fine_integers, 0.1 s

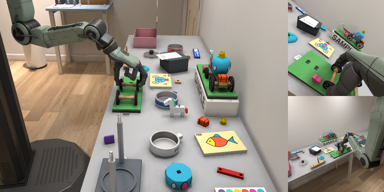R 499 -185 57, 0 0 -100, 98 -21 0, 76, tips 20 7 149, 31 103 150, 8 102 150, -14 52 68. Base. Camera 382 -1191 558, 15 86 -49, 98 -17 0
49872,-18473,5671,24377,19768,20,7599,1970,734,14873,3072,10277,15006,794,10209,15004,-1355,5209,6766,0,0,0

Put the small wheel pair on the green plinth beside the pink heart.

50027,-18511,5313,24344,19875,108,6110,1969,1520,14883,2998,9932,15009,795,9800,14914,-1354,5218,6768,21,0,0
